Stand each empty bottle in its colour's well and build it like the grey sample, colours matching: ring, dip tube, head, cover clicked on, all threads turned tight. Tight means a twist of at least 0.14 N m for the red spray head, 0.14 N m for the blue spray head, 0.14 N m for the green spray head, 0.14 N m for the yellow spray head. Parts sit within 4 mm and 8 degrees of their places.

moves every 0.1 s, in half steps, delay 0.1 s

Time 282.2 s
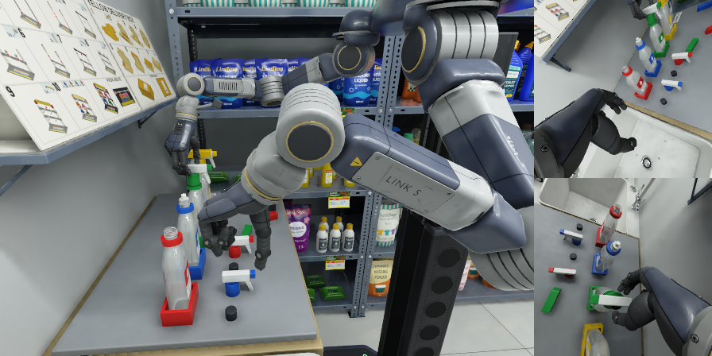C521 R440571456511596525461528412037t514521624i524572625m507574625r490540563l479539557e503521514 L487567340500600500584500445057t515489625i524417626m506417626r490460566l479461559e575552320

R515450515499510502500t501503500i500498500m500498500
R528454532497522501500t501507499i499496499m500497499r500500498l500501498e524484541
R541468552495530502500t500499500i500501500m500499500r499500500l500501500
R548484564495534502500t500498500i500501500 L503498503
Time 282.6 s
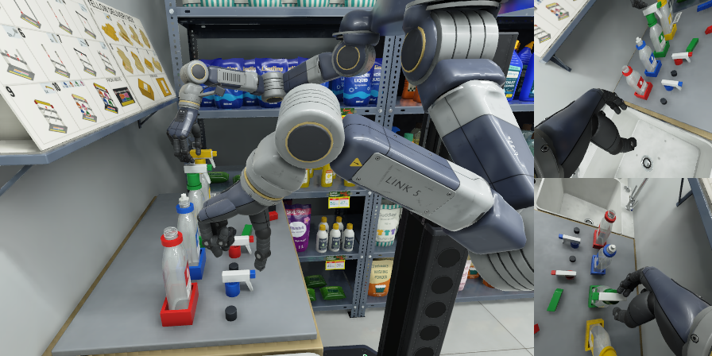C521 R443561459512596524454527416026t515527624i524567625m506569625r490540566l478539559e506517519 L487567340500600500584500445057t515489625i524417626m506417626r490460566l479461559e575552320

R551496570495536502500r500500501l501500501
R549500569495536502500
R547504568497536503500
R547506568498538504500e578520540
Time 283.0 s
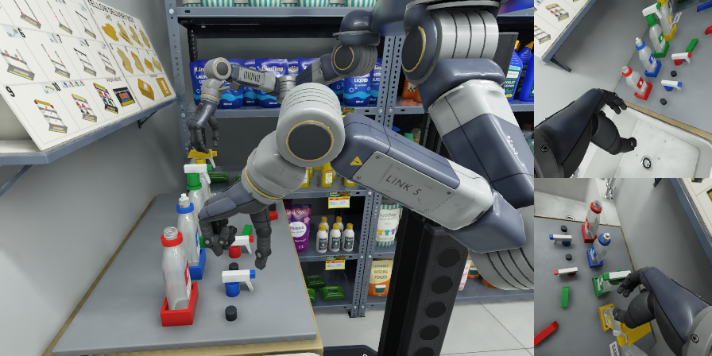C521 R454559474515598516432522430028t515525624i524568625m506568625r490540566l479539560e521522531 L487566341500600500584500445057t515489625i524417626m506417626r490460566l479461559e575552320

R547506568498538504500e581518535
R547506568496536505500e583522525
R544508569496536505500e584524517
R544510569498536504500e582522511
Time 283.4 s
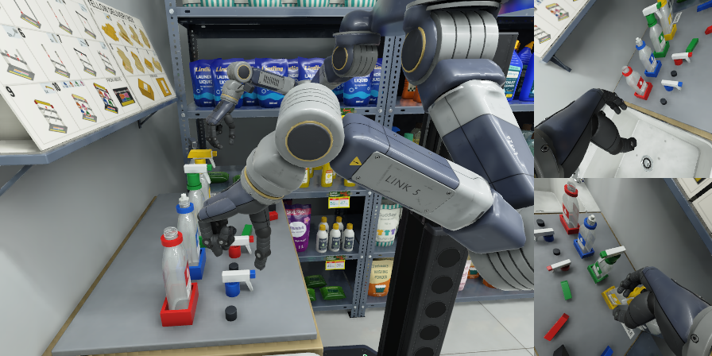C521 R463561488515598509414518452028t515525624i524568625m506568625r490540566l479539560e540527539 L487566340500600500584500445057t515489625i524417626m506417626r490460566l479461559e575552320

R546512570498536504500
R544512569498536504500
R544512569500536504500
R544512569500536504500
